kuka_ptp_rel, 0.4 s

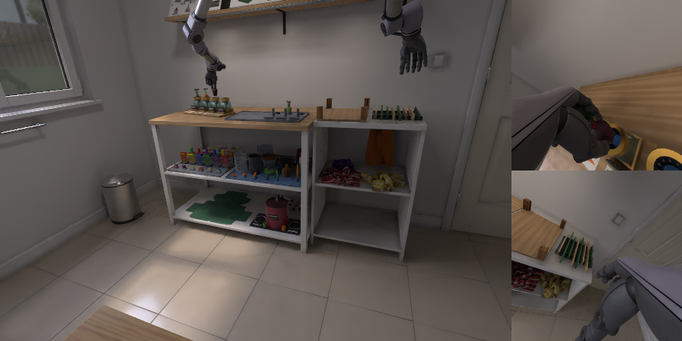R joints -42 68 107 27 -23 42, 354 -517 1131, 0 0 -100, 100 0 0, 96, tips 15 -12 123, 26 105 124, 5 106 125, -16 106 122, -40 102 103. L joints -12 44 64 12 -37 66, 318 712 1029, 0 0 -100, -50 -87 0, 32, tips 15 -22 124, 23 -70 125, 5 -69 125, -12 -41 59, -27 -39 53. Torso joints 784. Base. Camera -955 -887 1206, 66 65 -37, 68 -73 -6

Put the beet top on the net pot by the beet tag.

R: PTP_REL {A1 -0.06, A2 0.12, A3 -0.04, A4 -0.06, A5 0.09, A6 0.15}
L: PTP_REL {A1 2.49, A2 -1.96, A3 -6.35, A4 1.84, A5 6.89, A6 -2.40}
L: GRIP(17.4)
